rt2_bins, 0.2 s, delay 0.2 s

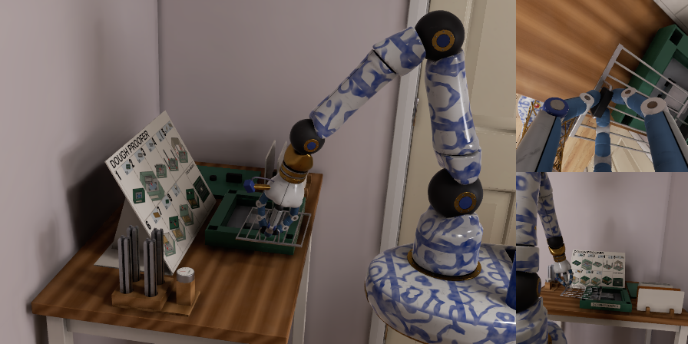R 451 -31 112, 28 -16 -95, -11 -99 13, 16, tips 0 -10 147, 14 12 148, -16 11 148. Base. Camera 399 1289 767, 6 -93 -36, -100 -8 4

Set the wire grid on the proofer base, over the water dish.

0 140 96 128 128 128 128 253 128 128 128 128 128 128 128 128 128 128 128 128
